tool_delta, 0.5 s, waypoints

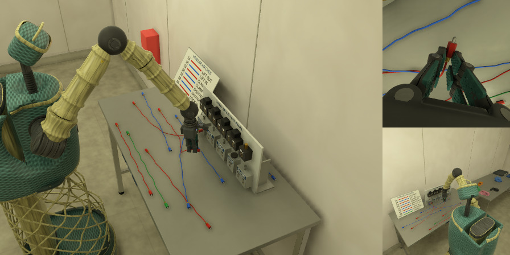R 7 1266 1460, 7 100 -2, -27 0 -96, 13. Base. Camera 1368, 0 61 79, 100 0 0

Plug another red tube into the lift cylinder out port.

R474439519506505436487 B500500500
